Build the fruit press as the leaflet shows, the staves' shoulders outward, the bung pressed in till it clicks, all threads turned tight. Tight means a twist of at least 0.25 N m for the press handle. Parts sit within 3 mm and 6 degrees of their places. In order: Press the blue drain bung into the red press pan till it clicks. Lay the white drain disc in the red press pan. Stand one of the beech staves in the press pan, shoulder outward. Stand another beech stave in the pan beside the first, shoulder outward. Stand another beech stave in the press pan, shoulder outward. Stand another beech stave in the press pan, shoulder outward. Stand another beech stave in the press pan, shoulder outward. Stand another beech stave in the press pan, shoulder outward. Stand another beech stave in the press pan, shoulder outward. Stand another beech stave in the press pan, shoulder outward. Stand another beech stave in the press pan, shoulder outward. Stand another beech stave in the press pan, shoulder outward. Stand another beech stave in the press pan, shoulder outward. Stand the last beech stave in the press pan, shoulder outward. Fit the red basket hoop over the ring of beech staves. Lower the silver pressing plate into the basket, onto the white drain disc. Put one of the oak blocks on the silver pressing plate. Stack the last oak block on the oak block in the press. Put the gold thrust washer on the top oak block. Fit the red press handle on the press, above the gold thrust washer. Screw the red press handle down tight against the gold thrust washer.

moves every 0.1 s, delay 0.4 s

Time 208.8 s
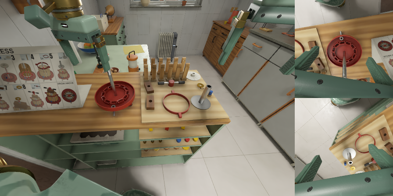C547 R560531307500600499405500532110e607492254 L459544332499600500405499532110e394506303 E519547

hold
R500500499 L500500499 B501500502
B504501507
B507502513
L499500501 B511503519
B514504526
B517505531
R499499500 B519506536
B521507540
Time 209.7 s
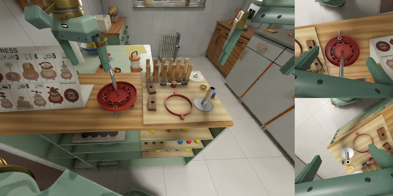C547 R560531307500600499405500532110e607492253 L459544331499600500405499532110e395506303 E519547

B523507542
B524507544
B525507546
B525508545
B524508544
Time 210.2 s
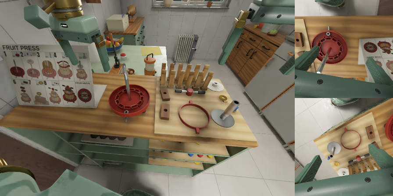C547 R560531307500600499405500532110e608492251 L459544332499600500405499532110e396506303 E519547

B523507542
B521506539
B519506535
B517505530
B514504525
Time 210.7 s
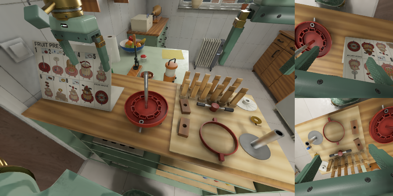C547 R560531307500600499405500532110e608491251 L459544331499600500405499532110e396506303 E519547

B510503519
B506502512
B503501506
hold
hold
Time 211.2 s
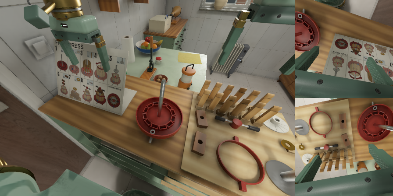C547 R560531307500600499405500532110e607491253 L459544331499600500405499532110e395506303 E519547

E499500
E486499
E459496
E426493
E402490
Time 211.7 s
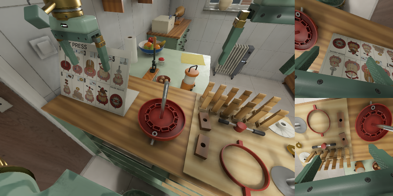C547 R560531307500600499405500532110e607491255 L459544331499600500405499532110e394506303 E519547

E395490
E408491
E438494
hold
hold
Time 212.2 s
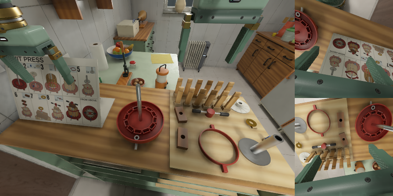C545 R529531323500600499400500494110e592492291 L426545308499600500400499495110e377506257 E497544

hold
hold
hold
hold
R507504502500501500500 L499499499
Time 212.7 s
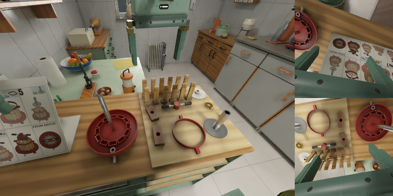C544 R509532326500600499404500473110e578492309 L412545289499600500403499474110e375507229 E485543

R517509505500503500492 L498499498501500500500
R534511506499507500500 L497500497502500500500
R549511506500512500490 L496500497502500501500
R557513506500516500500 L496499496502500501500
R561515506500518499490 L495499496502500501500
R561518506500520499500 L494499496502500501500
R560520507500522499489 L494499496502500501500
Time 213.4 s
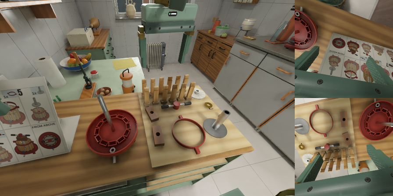C544 R520536328500600499402500481093e591497307 L411545288499600502404500474110e374508227 E484543

R560523507500523499500 L494500495502500501500
R559525506500523499490 L493500495502500501500
R557529505500523499500 L493500495502500501500
R554533506500523499491 L493500495503500501500
R551538506500522499500 L493499496
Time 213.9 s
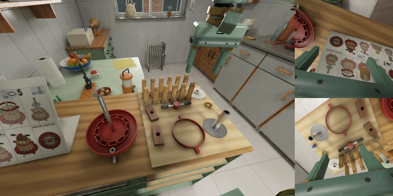C544 R550544332500600499401500514072e612507299 L408545287498600505404499474110e372510224 E484543

R547542505500520499492 L493499496502500500500
R541548504500519499500 L493500495503500501500
R534552504501517499497 L494500495
R524549502501513499500 L494500496502500501500
R515544501501508499500 L494500497
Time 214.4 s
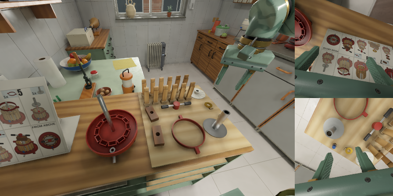C544 R580562335500600499416500554053e629524285 L404545285497599510404499474110e371514219 E484543

R508536501501504499500 L494500496502500500500
R503528500 L495499496
R501519500500500500500 L497499497501500501500
R501511500 L497500498501500501500
R500505500
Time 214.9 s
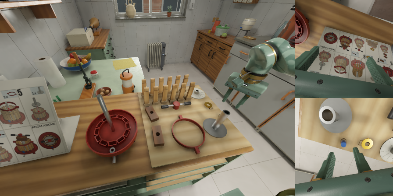C544 R596588336500600499434501575042e635537276 L400545282495599514403499474110e369517215 E484543

hold
hold
hold
R500509501
R499518501
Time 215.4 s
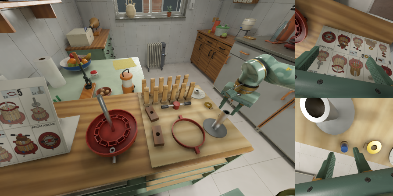C544 R597598336500600499435501576042e635538275 L398545281495599516403499474110e369519213 E484543

R499517500
R500512500
hold
hold
hold
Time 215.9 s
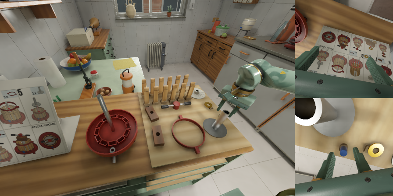C544 R597603337500600499435501576042e635538276 L398545281495599516403499474110e369519213 E484543

R500500499501500500460
R500500499501500500460
R501500500500500500460
hold
hold
hold
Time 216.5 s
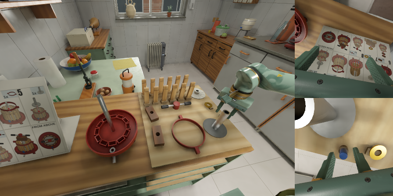C544 R597605336500600500435500576025e635539276 L398545281495599516403499474110e369519213 E484543

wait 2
R500490500
R499478499
R494464498500498500500
R487454496500496500500
R475452491500495500500
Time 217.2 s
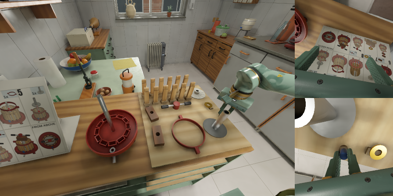C544 R597605337500600499435501576017e634539276 L398545281495599516403499474110e369519213 E484543

R463456486499495500500
R454464483499494500500
R448473482499493500500
R444482480499492501500
R442488479499492501500
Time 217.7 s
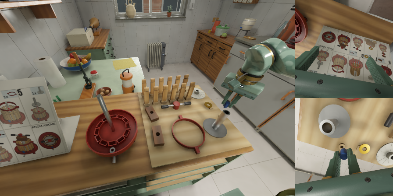C544 R588583334500600501430500572017e634536277 L398545281495599516403499474110e369519213 E484543

R441492479500492501500e472479533
R441496479500492501500e467479534
R441500478499492501500e461481535
R441503478499492501500e456488536
R441505478499492501500e450493535
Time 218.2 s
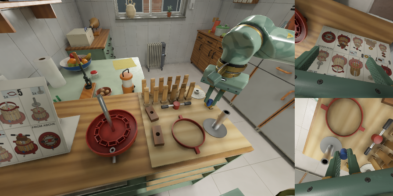C544 R559572324501600500421501562017e625526291 L398545281495599516403499474110e369519213 E484543

R441507479499492502500e446495531
R441509479500492502500
R442511478500492501500
R442513478499493501500
R442515479499493501500
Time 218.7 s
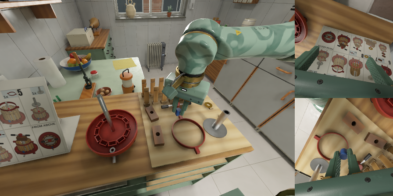C544 R527573313501600500413501549017e602516311 L398545281495599516403499474110e369519213 E484543

R443517479500494501500
R444519479500495502500
R449521481500496502500
R455522483500497501500
R468521488
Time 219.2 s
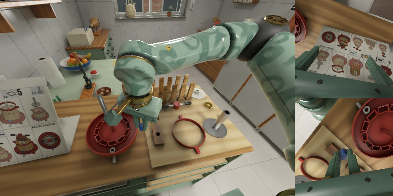C544 R496579302501600499407502537017e568517322 L398545281495599516403499474110e369519213 E484543

R481519493
R493515496
R498510498
hold
R500501499
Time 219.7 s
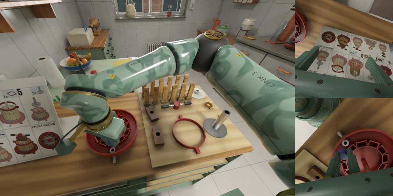C544 R473590294501600499405501532017e540523321 L398545281495599516403499474110e369519213 E484543

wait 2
R501500500
R501502500
R501504500
R501505500
R501505500
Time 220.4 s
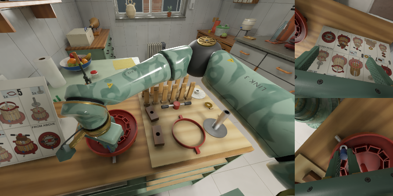C544 R471594293500600499405500532017e537526321 L398545281495599516403499474110e369519213 E484543

R500505499
R500505499
R501506500
R501508500
R501510500
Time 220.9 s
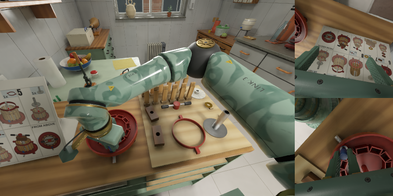C544 R472597293500600499405500532017e537528321 L398545281495599516403499474110e369519213 E484543

R501510500
hold
hold
R501504500
R501501500
